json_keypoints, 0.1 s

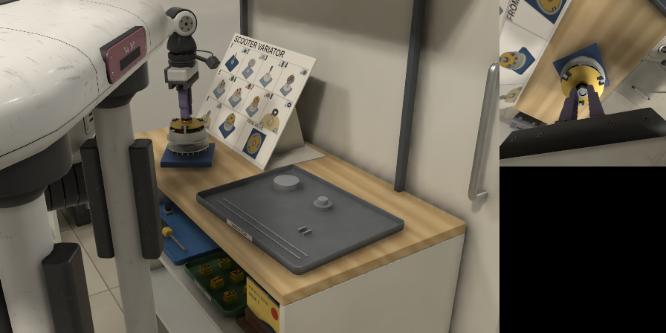R 773 -112 129, 0 -1 -100, -99 10 0, 18. Base. Camera -541 -380 558, 91 8 -40, 8 -100 -1
{"arm": {"points": [772.6, -110.9, 249.4, 791.5, -113.8, 129.4, 753.6, -109.9, 129.4]}, "base": [0.0, 0.0, 0.000]}

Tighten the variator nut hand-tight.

{"arm": {"points": [771.8, -110.6, 249.4, 786.2, -117.0, 129.5, 758.8, -106.7, 129.3]}}
